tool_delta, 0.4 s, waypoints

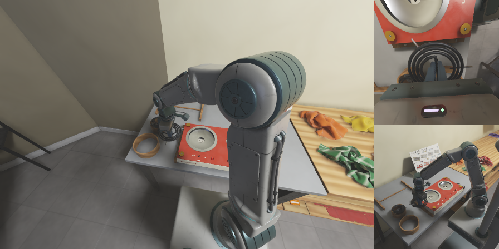R -89 516 396, -1 100 0, -17 0 -99, 5. Base. Camera 634, 0 75 66, 100 0 0

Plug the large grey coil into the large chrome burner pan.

R649460517500500501495 B500500500
